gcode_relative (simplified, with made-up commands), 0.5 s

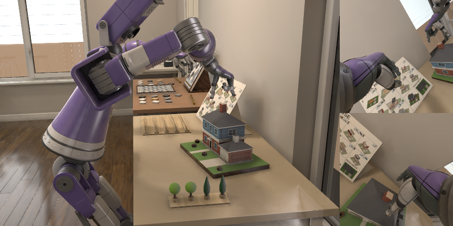R 530 75 262, 2 -2 -100, 98 21 2, 63, tips 15 -7 124, 17 99 126, 6 44 82, -10 40 66. L 421 413 317, 40 -14 -91, -85 31 -42, 12, tips 14 -33 124, 23 -61 125, 6 -61 125, -10 -40 66. Base. Camera 150 -1354 592, 10 96 -27, 99 -11 -2

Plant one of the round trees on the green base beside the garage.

T1 G91 G1 X0.0 Y0.0 Z0.0 A0.0 B0.0 C0.0 S72.1
T1 M100 (middle) -0.1 -0.2 -1.0
T2 G91 G1 X0.0 Y0.0 Z0.0 A0.0 B0.0 C0.0 S12.6
